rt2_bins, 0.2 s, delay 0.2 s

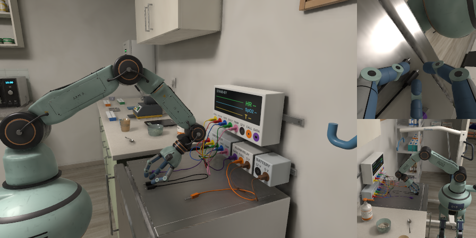R -64 -395 43, 6 73 -68, 89 28 37, 26, tips 0 -21 146, 18 10 146, -19 11 146. Base. Camera -850 -195 483, 90 -36 -24, -37 -93 0

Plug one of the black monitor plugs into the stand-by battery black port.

0 132 128 121 127 127 131 233 128 131 127 124 126 126 132 126 127 128 128 128
